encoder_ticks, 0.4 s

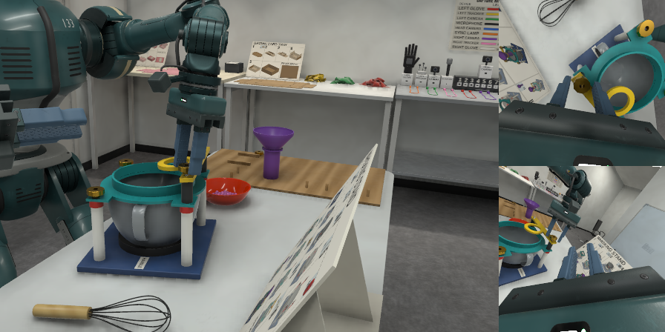R joints 69 57 -68 75 -13 61 -134, 569 -218 307, 24 97 -1, 69 -16 71, 20. L joints 104 7 -109 61 -62 78 124, 550 2 204, -4 -15 -99, -97 26 0, 40. Torso joints 346. Base. Camera 1096 -540 439, -58 76 -29, 79 62 4
2831,2699,1269,2898,1904,2739,521,20,3233,2129,813,2736,1343,2936,3455,40,346,0,0,2048

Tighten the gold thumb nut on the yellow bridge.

2831,2699,1269,2898,1904,2739,521,20,3265,2072,752,2719,1331,2958,3740,40,346,0,0,2048
